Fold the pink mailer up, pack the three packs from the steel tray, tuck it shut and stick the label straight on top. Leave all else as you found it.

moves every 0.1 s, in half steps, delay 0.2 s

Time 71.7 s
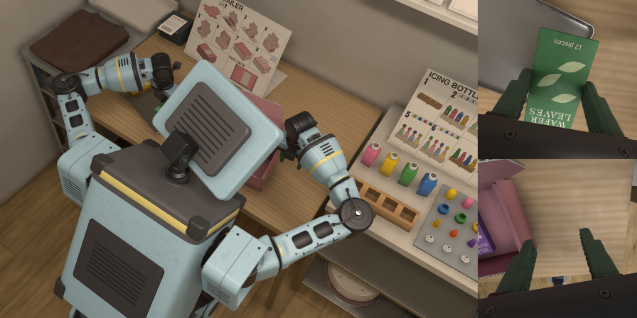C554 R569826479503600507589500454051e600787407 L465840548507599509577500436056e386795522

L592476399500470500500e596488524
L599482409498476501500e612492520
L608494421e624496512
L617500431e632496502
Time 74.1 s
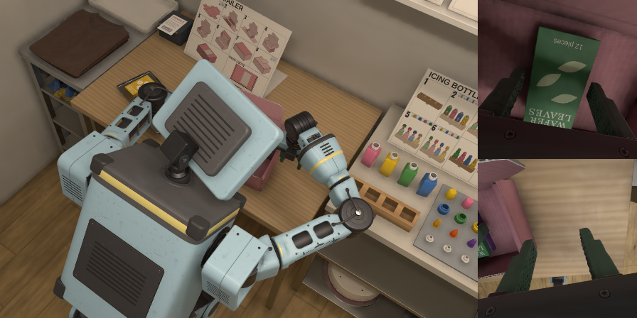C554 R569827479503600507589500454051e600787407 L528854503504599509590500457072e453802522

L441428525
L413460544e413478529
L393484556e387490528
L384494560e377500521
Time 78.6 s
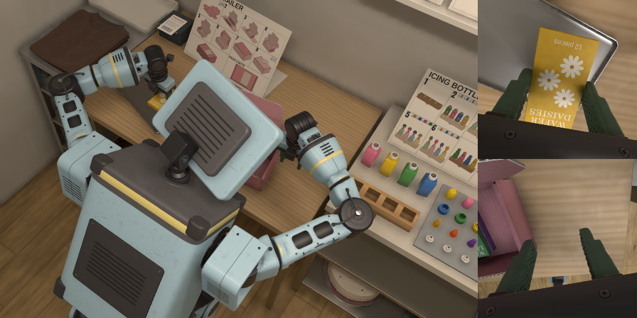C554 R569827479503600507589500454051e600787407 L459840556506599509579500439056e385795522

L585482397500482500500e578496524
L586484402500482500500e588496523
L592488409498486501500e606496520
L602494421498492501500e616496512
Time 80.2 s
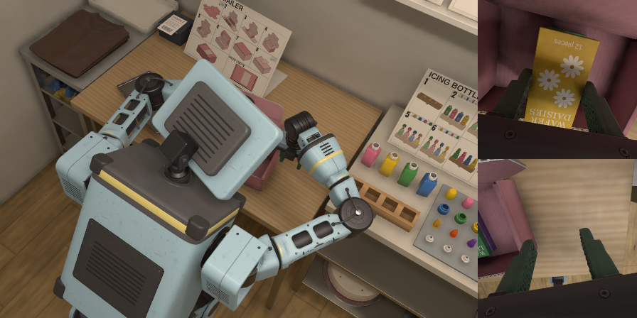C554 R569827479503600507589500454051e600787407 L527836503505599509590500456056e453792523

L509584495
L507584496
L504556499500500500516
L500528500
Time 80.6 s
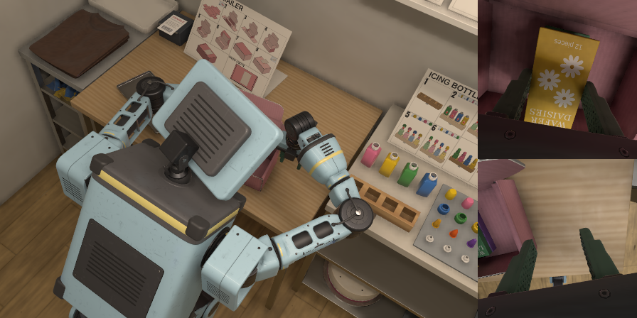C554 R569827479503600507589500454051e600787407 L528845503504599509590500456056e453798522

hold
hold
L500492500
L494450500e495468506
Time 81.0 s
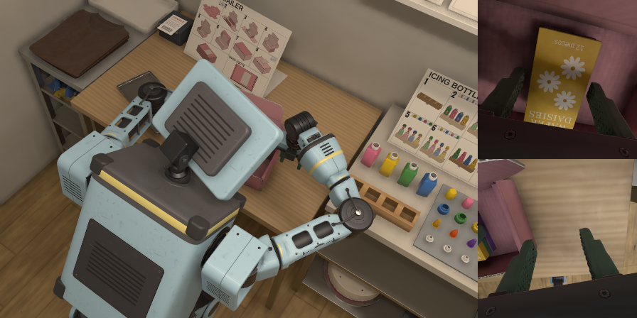C554 R569827479503600507589500454051e600787407 L529852503504599509590500456072e453802522

L482406503500500500496e488446510
L457402518e465448516
L432426532500500500492e434464525
L411448546e410478528
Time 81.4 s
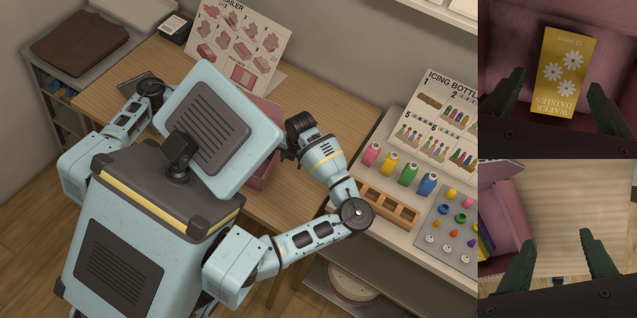C554 R569827479503600507589500454051e600787407 L527842503505599509590500456070e452796523

L396458553498500501494e393484525
L391460556e387484518
L398466552e390470509
L437480533e428472502
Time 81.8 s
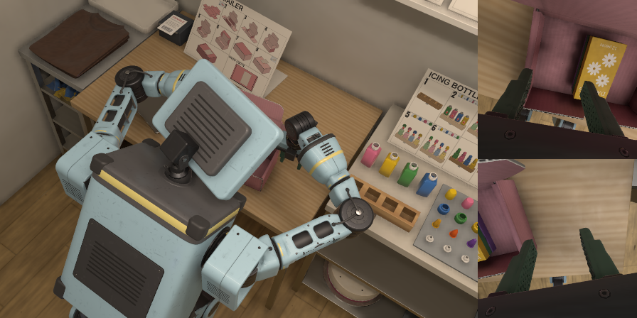C554 R569826479503600507589500454051e600787407 L509829512505599509590499456056e434790528

L479492512
hold
hold
R495480504499466502505 L494482502498534501500
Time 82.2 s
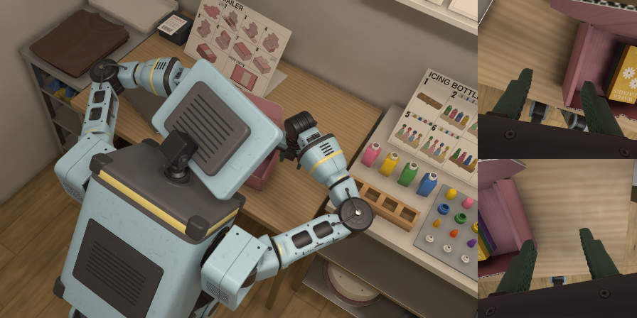C554 R569826479503600507589500454051e600787407 L495824519505599509590499456056e418785529

R490458507500432506504 L488462501496568499500
R486448508502420506500 L488454501493582498500
R488450508502420506500 L490456503493582498500
R492452515502420506500e488478518 L495458512493582498500e492488500
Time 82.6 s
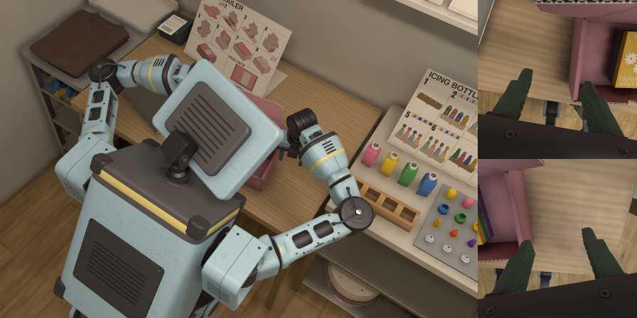C554 R568822480499600507597502478056e600786408 L494820519507600506576499436056e417785529

R499456525502420506496e485462521 L504464522495582497495e504480499
R508462543501420502500e475464536 L520468542499584496500e525482499
R522468562502420499495e465476554 L534474559501584498495e542490500
R528476575504420499500e456482565 L541478569501582498500e554490501
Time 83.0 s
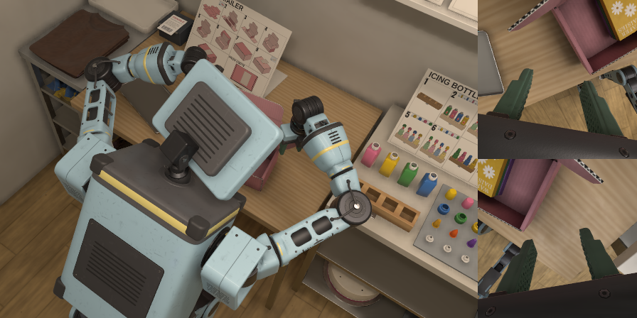C554 R566812483491599505593507537051e598781412 L493811522510599496525494403051e415782529

R530482575504426499500e449484569 L540482568503576497500e556490499
R518488549504452499500e465490543 L527488544503550497500
R507496517502482499500
hold
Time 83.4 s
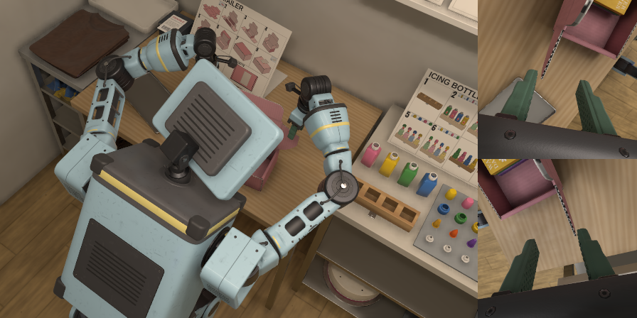C554 R571806498489599501557506582046e588776425 L500806535508599491465494406046e426780529

hold
R497534503500502500491 L503534495500500500490e490506503
R491562507500502500466 L504564491500500500464e482518503
R493558504500502500500 L502558491e487520504
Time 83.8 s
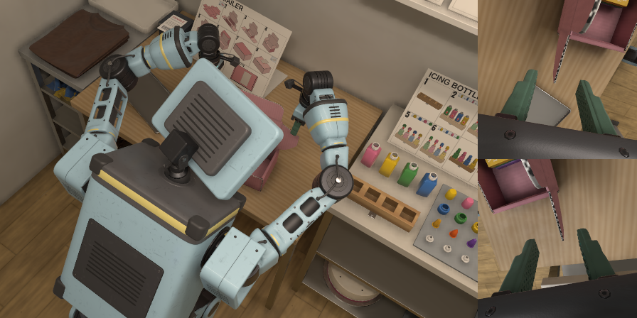C554 R572805500489599501550505586046e586775427 L502805537507599491458495410046e428779528

R494532500502506499485e508512491 L500532492500494500484e488512503
R490516488501530498500e513502482 L497516482502466499500e484504502
R482506482501556498500 L495506474504438501500
R477504478503574497500 L495504468504422501500
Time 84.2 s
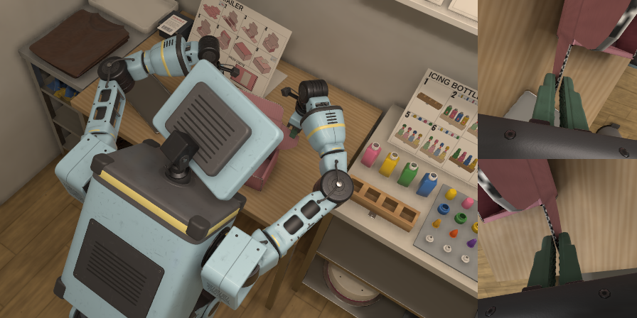C554 R571816501489599501552505585006e588781426 L502816535507599491459495409007e425782529

R473502479503582497500 L498502463504414501500
R468500482503584497500e510492485 L504500463504412499500e497486497
R466500489504586499500e503488495 L510500464504412499500
R464500492504586499500e498486499 L515502465504412499500
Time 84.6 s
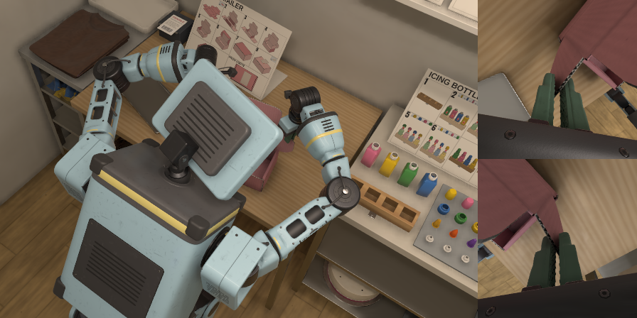C554 R566817496494600508587501549007e592782421 L501817529510600500512499401009e422782529

R463502496504584501500 L520502467503412497500
R464502504504584501500 L525500472503412495500
R468506505502578501493 L524504476501418496492
R478500504502550501500 L517502487501448498500
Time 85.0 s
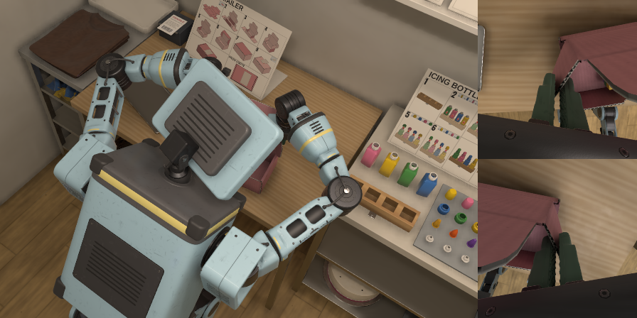C554 R559817494502599513599499488007e592779420 L504817521508599509570501429008e425777528

R492500502
hold
R500502500502502499500 L500502500501500498500
R502510491518508491500 L504512501518504491500
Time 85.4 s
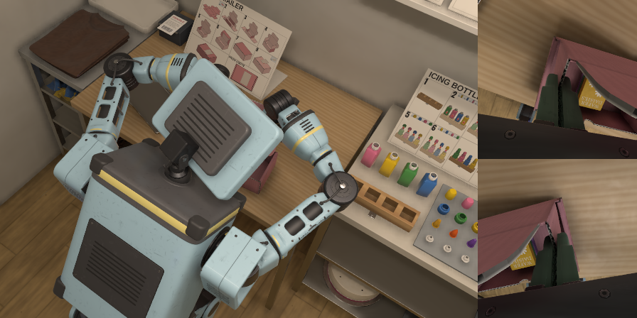C554 R554818495507599513588500452002e590779423 L508817518506599513592500461002e431776528

R503522482536512479500e532502458 L511522501536510481500
R504530478543514475500 L515532502545514477500e483510505
R505536480543516475500 L516536506543516475500e483512505
R504540484540516474500 L515542510540516474500
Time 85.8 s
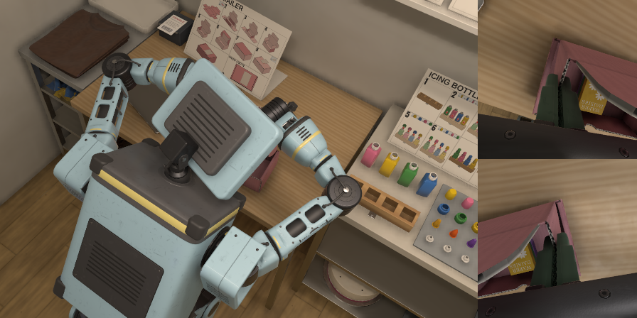C554 R554819493515595526585501448002e593779419 L509819518514595526590499457002e429777528

R501546487540514472500 L511546509542514473500
R499550488538510474500 L505550503540508474500
R497548488537506475500 L501548498537502475500e504542505
R497534490521502486500 L499532496523500485500
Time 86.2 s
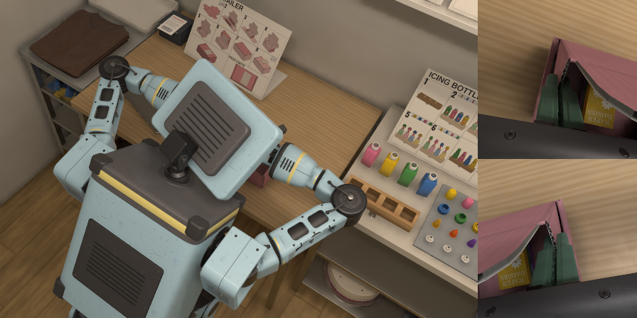C554 R555826490538576553580502440002e596782414 L512826519537576553584497446002e425782529

hold
hold
hold
L501504502499500502517
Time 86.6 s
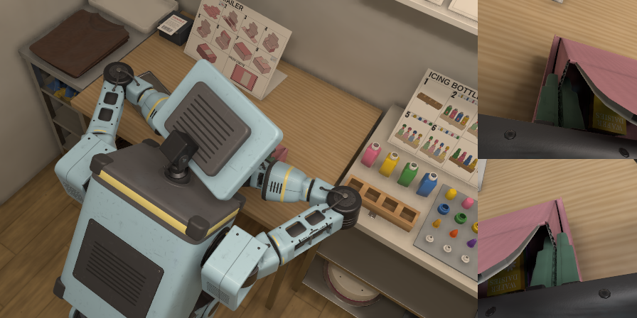C554 R554832488548558566579504439002e596789417 L512832518547559566583496445002e426788529

hold
L502502501
hold
L497500497498500501500
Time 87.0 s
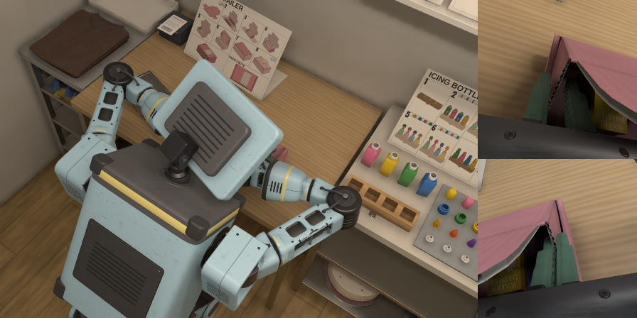C554 R554832488548558566579504439002e596789416 L512833519547560565583496444019e426788529

L484506482493506510500
L473512464487510518500
L472512460483506520500
L470510469480502516500e486488502
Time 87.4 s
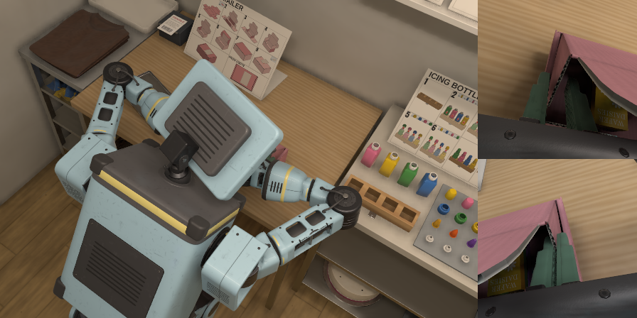C554 R554832488548558566579504439002e596789416 L510834517546563563582497443019e425788529

L456504500469502507500e429492498
L442496531458502498503
L448486552444506493500e349526481
L463476560433510492494e374542474
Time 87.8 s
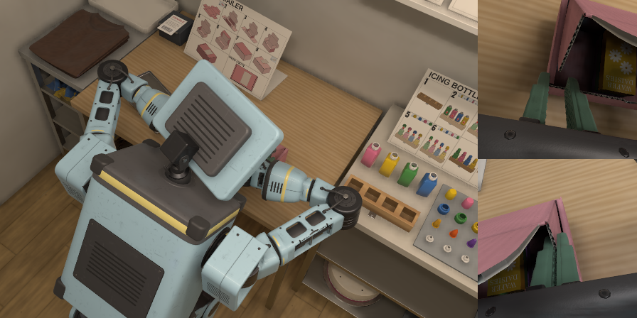C554 R554832488548558566579504439002e596789416 L503835511540577550580496440019e418786529

L493460562435522490487e426532480
L534446559447536482500e491520496
L570448542459546481500e554516516
L595460519469548486500e603514525
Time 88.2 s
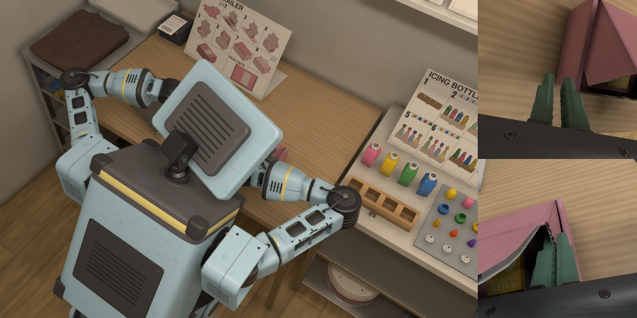C554 R554832488548558566579504439002e596789416 L495830524547588508574465442008e393792525

L608480492480548495492e633504522
L613500467490546507500e655496512
L586514459495534512500e623498500
L534524467e551506498
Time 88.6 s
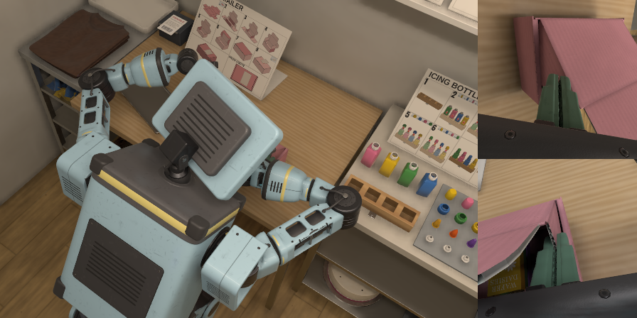C554 R554832488548558566579504439002e596789416 L513822529551580469548444433000e412795529

L498522484e498508501
hold
R500506500495500504517 L498504501
R502506499
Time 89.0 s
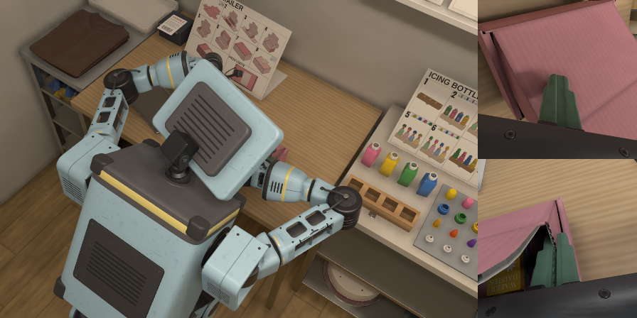C554 R554832488548558566579504439002e596789416 L524825522542582460540444427000e427795529

hold
L500502500500502500500
R493504490492500502500
R479510471483496505500 L500502500500500500500
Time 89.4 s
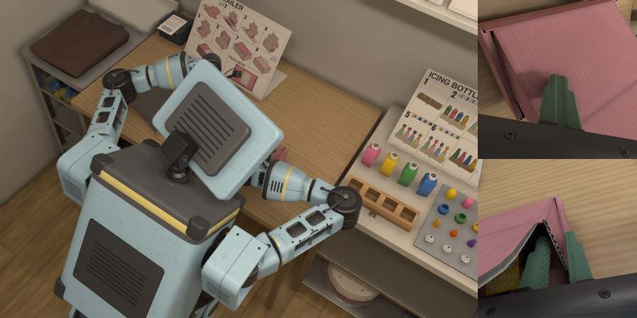C554 R554833488547560565579504439019e596789416 L523825522542582460540444427000e426795529

R469512459477494509500e500492500
R470512461477498513500e499492502
R493508462481500522500e518498468
R531502456489498534500e549506401
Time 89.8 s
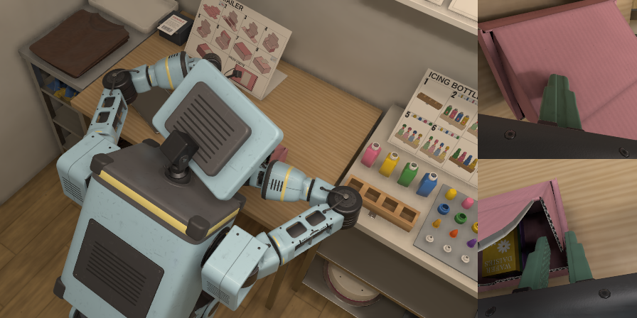C554 R550835482543568559581500441019e596788416 L523825522542582460540444427000e426795529

R557492452493496548505e560506347 L496510495
R563480457496492559500 L492524486
R557466465500488566508 L488534481
R546454479512484569500e508528346 L487542483
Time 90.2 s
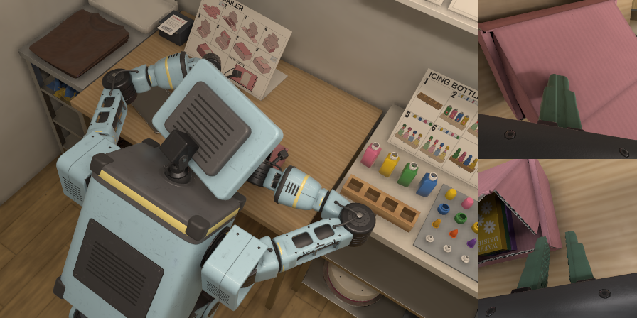C554 R555835473524582552580514441024e604789398 L523826522542582460540444427000e426796529

R538442493523484572508e496542376 L487546485
R526438505525486574500e491546417 L501508504
R514438513524486576504e491544455 L520456527
R499448517512492580500e495540489 L538442552
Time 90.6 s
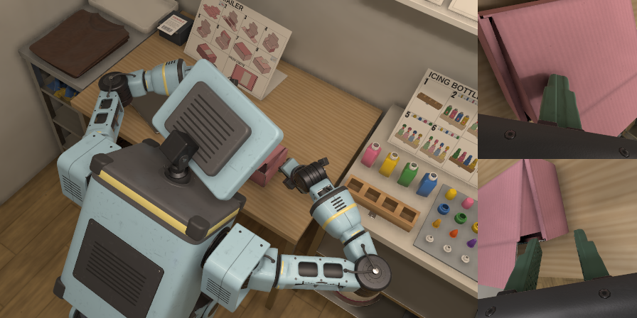C554 R565825468476578558567556452040e607794366 L521833518542581460539444427000e422800529

R483462521495502585503e498538515 L547476568
R469474523481504587500e499538525 L548516572501504496500
R463480523477504588503 L545550564501510487500
R459482522477504588500 L542578550501518475500
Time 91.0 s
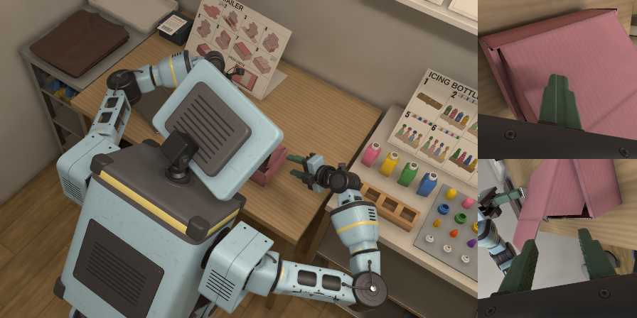C554 R565814471436546562524588459047e606803362 L527826528542582460540444427000e432795529

R459482522479504585500e482578524 L537594533502526462500
R471486517485502563500e480574516 L524576518503522468500
R488496508492500529500 L509538508501510483500
R496498499498500509500 L502506501
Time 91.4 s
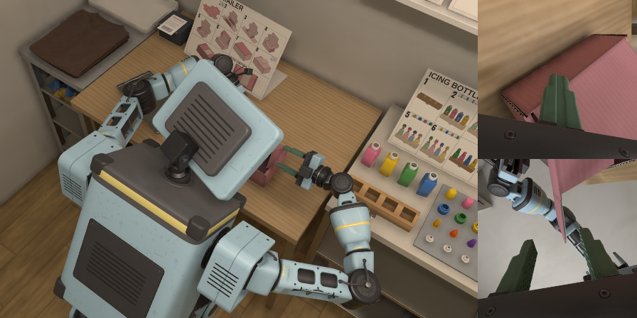C554 R557809476420509559467577445050e604814367 L536841539549574454519439423000e443805525

hold
R500502500500500500494
R485510504507498494500e494518508 L500500494
R459524508517498487474e484542517 L501500483501498502500
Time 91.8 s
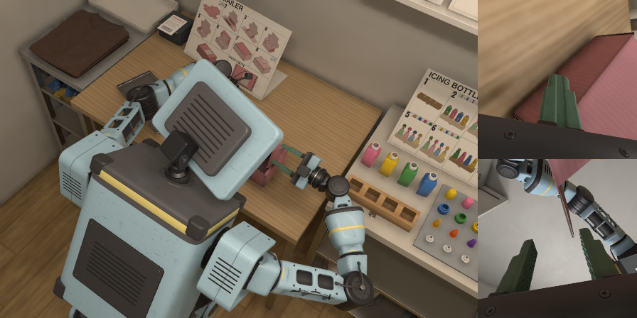C554 R555808477420500559457569442050e602819367 L537845540553570452511438422000e444808524

R444526516517498487500e482546526 L501502475
R443516525510498493500 L500502471500498500500
R459506522 L500502479
R482502511 L500500492
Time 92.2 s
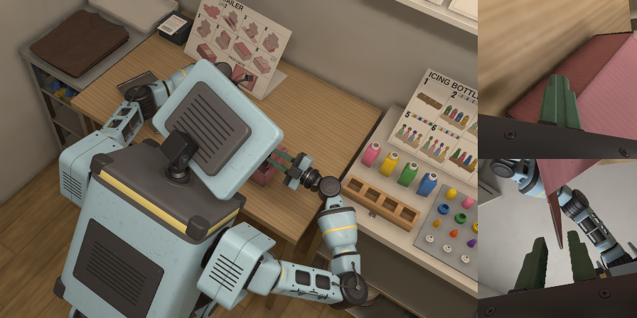C554 R548812479419500558463577448024e600826371 L538845536552571453512438422000e442809525

hold
R502500499500500500476
hold
hold
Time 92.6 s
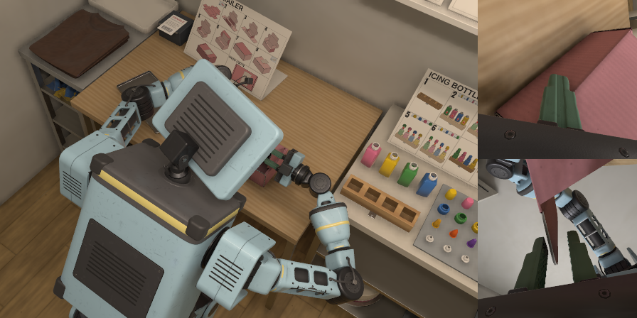C554 R543813482419500558463578449024e599828375 L538845534553571453513438422000e440810525

hold
hold
hold
hold
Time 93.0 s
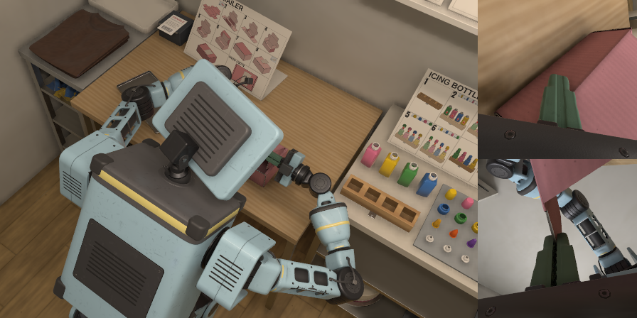C554 R543813482419499558463578449002e599828375 L538845534553571453513438422000e440810525

hold
hold
R499500498
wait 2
R501500502503500495500
R506496507527500478500
R510496512553500460500
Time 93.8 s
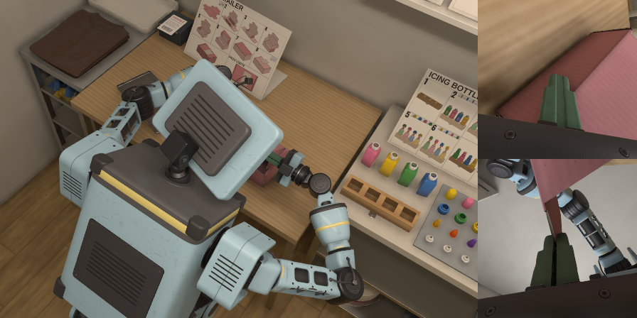C554 R543813481419499558464578450002e599828374 L538845534553571453513438422000e440810525

R507508509565502452500
R503520503569502451500e482534501
R503528503571502450500e479534500 L499502498500500500500
R504530505571504449500
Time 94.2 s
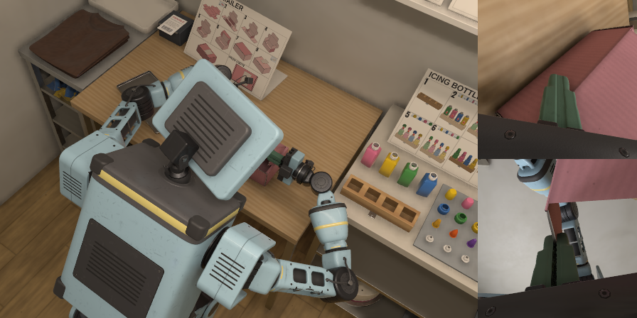C554 R544814483418500557488598483002e596832377 L538845534553571453513438422000e440810525

R505530509571504449500
R508528512569502449500
R511526516569502449500
R511522516564502455500
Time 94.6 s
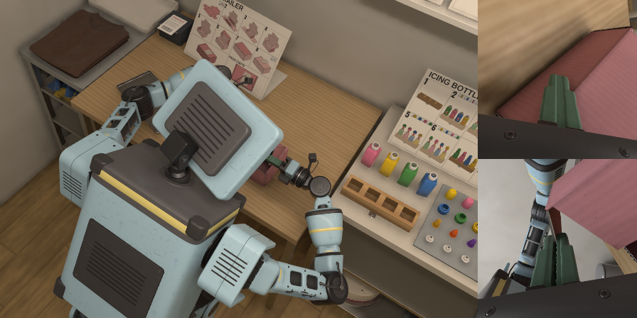C554 R544820483418500557524591535002e591840377 L538845534553571453513439422000e440810525

R507514510540502472500
R501502504509502493515e502498499
R494486493465502523513
R488474487430504545528e537456477
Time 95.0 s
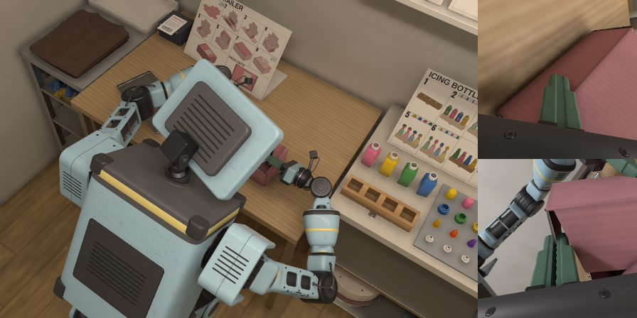C554 R546824486418500557544564563002e585847381 L538846534553571453513439422000e440810525

R488472487417508543500e554428476
R493472490418510528500e560408485
R508476483428512504509
R538484466447512469500
